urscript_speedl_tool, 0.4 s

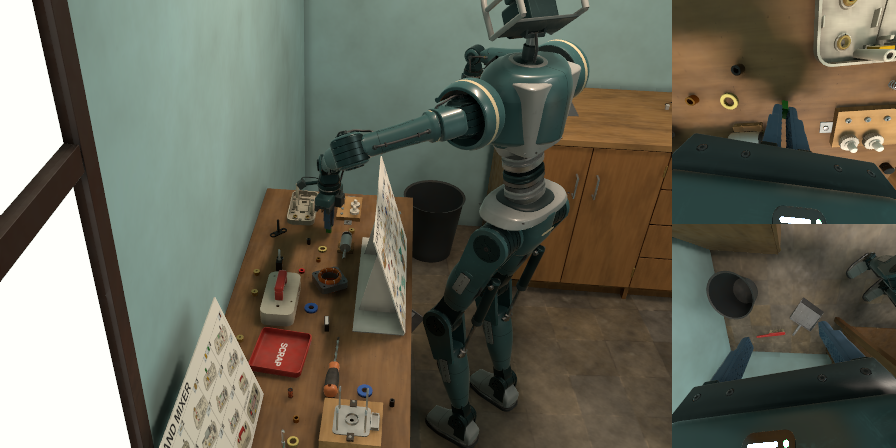R 519 1145 2455, 1 100 -1, 19 -1 -98, 92. L 1 1233 1802, 1 100 0, 38 0 92, 8. Base. Camera 1275, 1 56 83, 100 -2 0

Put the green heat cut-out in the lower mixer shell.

speedl(in_tool([0.000, 0.000, 0.000, 0.00, 0.00, 0.00]), a=5) # right
rq_move(41) # right
speedl(in_tool([0.041, 0.018, -0.117, 0.00, 0.01, -0.47]), a=5) # left
rq_move(254) # left
set_base([0.000, 0.000, 0.000])
